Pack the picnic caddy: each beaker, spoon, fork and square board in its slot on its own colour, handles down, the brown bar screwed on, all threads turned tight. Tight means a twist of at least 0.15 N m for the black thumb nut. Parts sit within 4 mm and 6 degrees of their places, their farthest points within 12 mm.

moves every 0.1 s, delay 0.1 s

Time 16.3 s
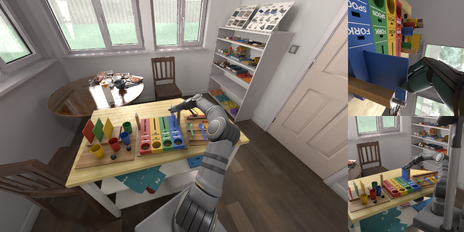C539 R495631417473569567406495466001t513532604i517546606m503545606e539581321 E467539

R500509500
R500505499
hold
hold
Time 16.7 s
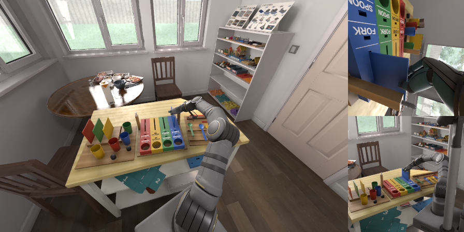C539 R495635417473569567406495466001t513532604i517546606m503545606e539583322 E467539

hold
Rt498496500i500506500m500507500
Rt498493499i500510500m500511499
Rt498491500i499510500m500511499
Rt499494500
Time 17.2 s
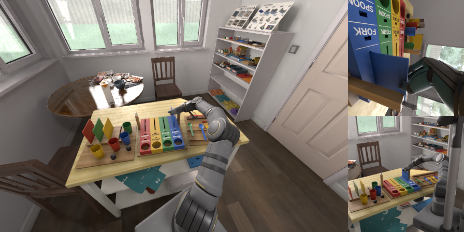C539 R495635417473569567406495466011t511528603i517552606m503552605e539583322 E467539

R499500501t500499501i500501500m500500501
Rt501502501i501497500m500497501
Rt501503501i501496500m500496501
R500500500
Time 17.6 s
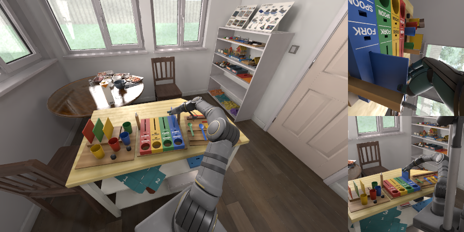C539 R495635418473569567406495466016t511526604i517554606m503554606e539583322 E467539

hold
hold
hold
R500496500m501500499
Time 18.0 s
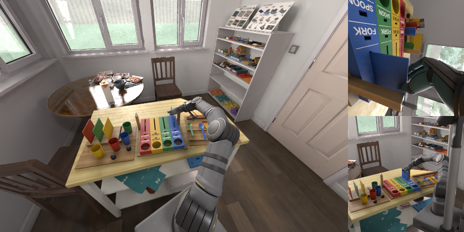C539 R495635417473569567406495466012t512528605i518552606m503552606e539583322 E467539

R500490500
R500479500
R499469500
R499460500
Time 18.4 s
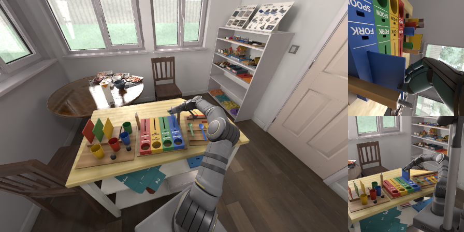C539 R495631417473569567406495466012t512528605i518552606m504552605e538581321 E467539

R499457500
R500462500
R500472500
R500485500
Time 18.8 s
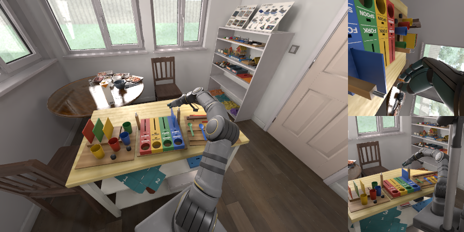C539 R495618417473569567406495466012t512528605i518552606m504552605e536578319 E467539

hold
hold
hold
hold
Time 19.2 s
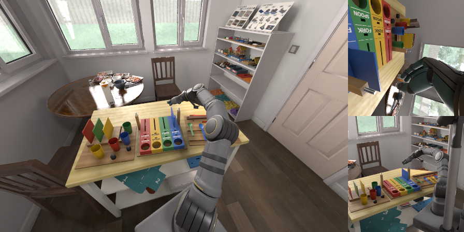C539 R495616417473569567406495466012t512528605i518552606m504552605e536577319 E467539

B501503499
B505510495
B510519490
B515529484
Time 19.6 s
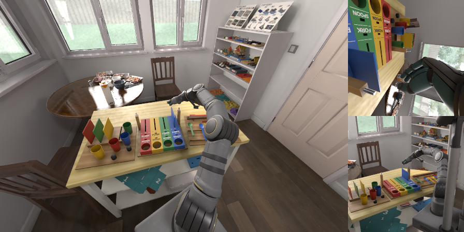C539 R494616417473569567406495467012t512528605i518552606m504552605e533577319 E467539

B519538480
R498499500 B524546476
B527552473
B530557469
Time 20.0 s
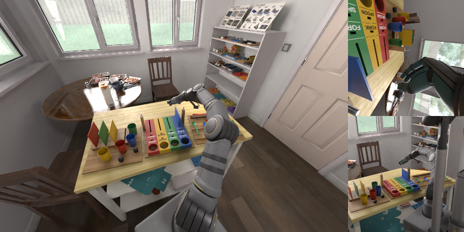C539 R496612421473569567406495467012t512528605i518552606m504552605e535574322 E467539

B532560468
B533562467
B533562467
B532561467
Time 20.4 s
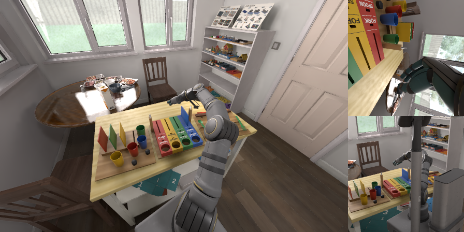C539 R494614418474569567405495468012t512528605i518552606m504552605e533577320 E467539

B530558469
B527553472
B524546476
B520539479
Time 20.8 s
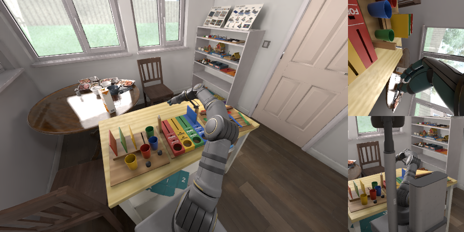C539 R501610422472569567406495466012t512528605i518552606m504552605e545572325 E467539

B516530484
B511521489
B505511494
hold
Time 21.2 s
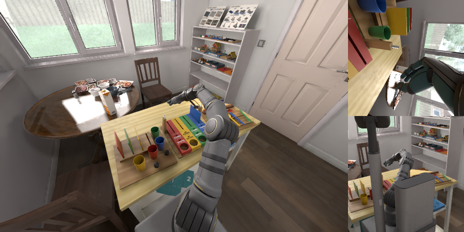C539 R502614419473569567406496467012t512528605i518552606m504552605e543576321 E467539

hold
hold
hold
hold
hold
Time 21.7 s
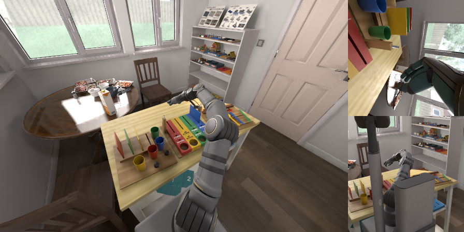C539 R502614419473569567406495466012t512528605i518552606m504552605e543576321 E467539

Rt501496500i500503500m500502501
R498500500499500500500t501494500i500505500m500504501
R493500499496502500500m500504500
R486500498493504501500t500497500
R477499496488506502500
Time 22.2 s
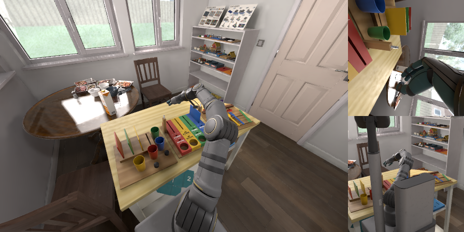C539 R500614419474572565405494468021t513522605i518557606m504556605e541576321 E467539

R470499494484509502500
R465500493482511502500
R463500493481513501500
R463500493481514501500
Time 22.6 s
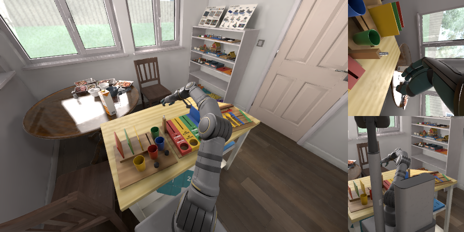C539 R489615416479583552403487481022t513522605i518557606m504556605e536574322 E467539

R464500493481514501500
R465500493482515501500
R467500493483516500500
R468500493483517499500
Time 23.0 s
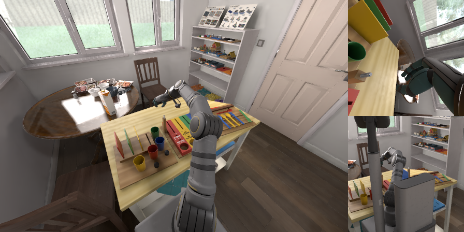C539 R478615413486592536401484501022t513522605i518557606m504556605e528573323 E467539

R470500493484518499500
R471500493485519499500
R473500492486520499500
R473501492487520499500
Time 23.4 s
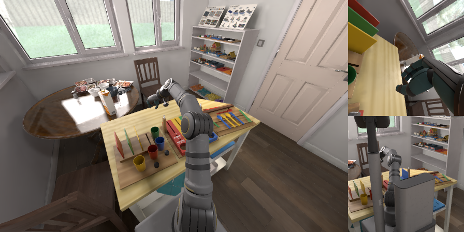C539 R469616411492597523403487522022t513522605i518557606m504556605e522572322 E467539

R475501492487520499500
R476501492488521500500
R477501492488522499500
R479501491489522499500
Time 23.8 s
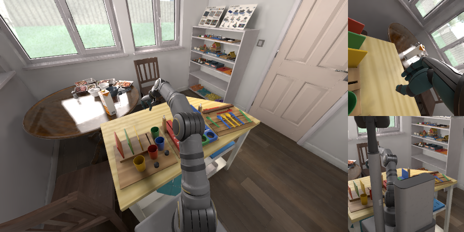C539 R460616407498600508413494549022t513522605i518557606m504556605e513570320 E467539

R479500491490522499500
R481500491491522499500
R482501491491522499500
R483501490492523499500
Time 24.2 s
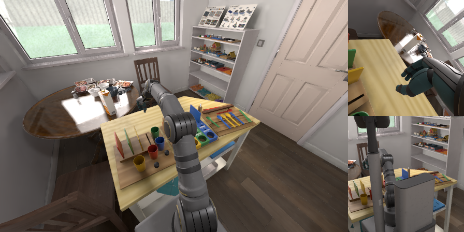C539 R453617404499600497428502570022t513522605i518557606m504556605e507569318 E467539

R484501490492523499500
R485501489493523499500
R486501489494523499500
R487501489494523499500
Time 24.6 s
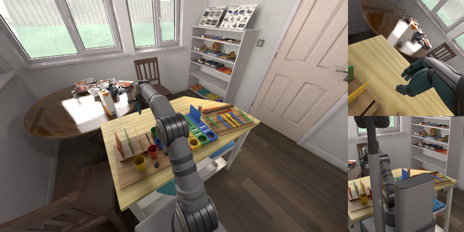C539 R444616402499599488449510586022t513522605i518557606m504556605e497568317 E467539

R488501488495524499500
R489500488496524499500
R490501487497524499500
R490500487497524499500
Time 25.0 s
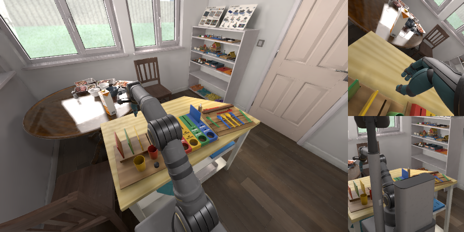C539 R440617398496599484472514595022t513522605i518557606m504556605e493568314 E467539

R491501486497524499500
R492501486498524499500
R493501485499524499500
R494501485500524499500
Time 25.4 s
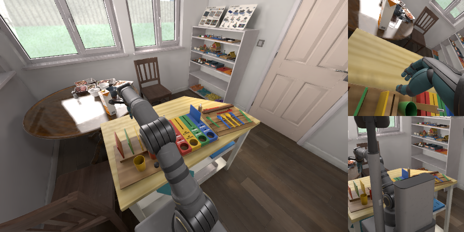C539 R437617392492598483503518598022t513522605i518557606m504556605e487567310 E467539

R494501484501524499500
R495501484502524499500
R496501483503524499500
R497501483504524499500
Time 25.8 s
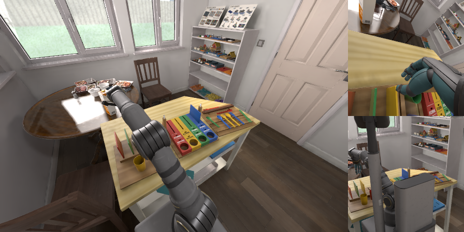C539 R435618387489599487530516594022t513522605i518557606m504556605e483567305 E467539

R497501482504524499500
R497501481505523498500
R498501481506523498500
R498501481507523499500
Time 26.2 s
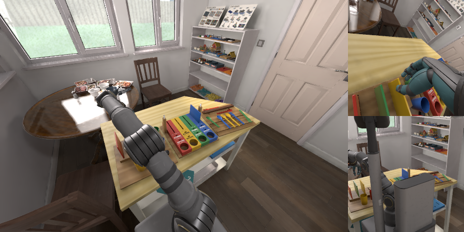C539 R433618381488599496555510583022t513522605i518557606m504556605e479567301 E467539

R499501481508523499500
R499501480509522499500
R499501480510522499500
R499501480511521500500
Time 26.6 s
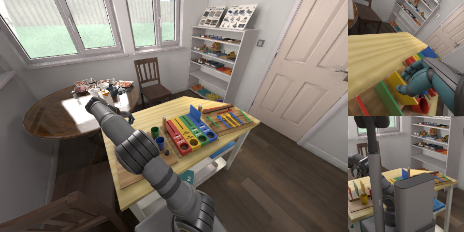C539 R433618375490599510575501566022t513522605i518557606m504556605e476567296 E467539

R500501480511520500500
R500501484510516500500
R500500488508512500500
R500501493505507500500
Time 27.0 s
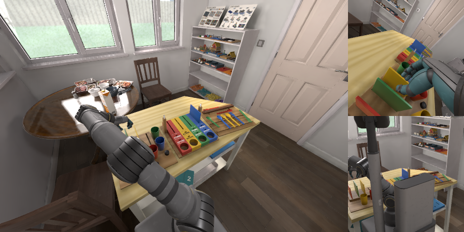C539 R433619369493597523587495550022t513522605i518557606m504556605e474568292 E467539

hold
hold
R501500500500501500500
hold
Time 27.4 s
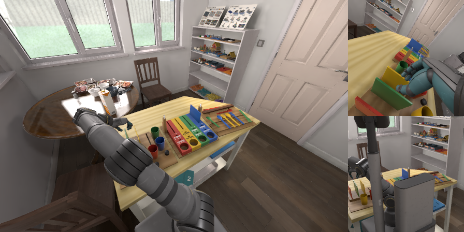C539 R433619368493596526588494547022t513522605i518557606m504556605e473568291 E467539

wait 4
R502499501
hold
hold
hold
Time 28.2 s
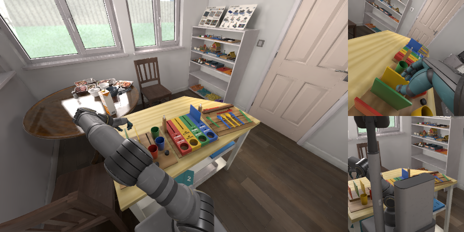C539 R433619368493596526588494547022t513522605i518557606m504556605e473568291 E467539

hold
R500506500
R500514500
R500525500500500501500
R500531500499501501500
